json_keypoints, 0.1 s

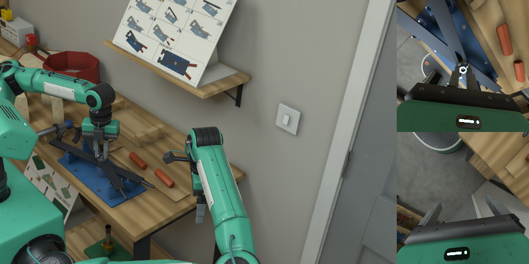R 501 -250 958, -1 1 -100, 64 77 0, 110. L 466 161 916, -2 -1 -100, 70 -71 -1, 17. Base. Camera -256 -941 1830, 62 58 -53, 72 -69 8
{"right": {"points": [501.7, -251.1, 1078.2, 459.0, -300.3, 958.3, 542.4, -200.6, 958.1]}, "left": {"points": [468.4, 162.6, 1036.1, 478.8, 148.3, 916.0, 453.0, 174.5, 916.3]}, "base": [0.0, 0.0, 0.000]}

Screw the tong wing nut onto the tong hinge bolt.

{"right": {"points": [501.8, -251.1, 1078.0, 459.0, -300.3, 958.1, 542.5, -200.7, 957.9]}, "left": {"points": [468.9, 162.1, 1036.4, 469.5, 149.4, 916.3, 462.4, 175.4, 916.6]}}
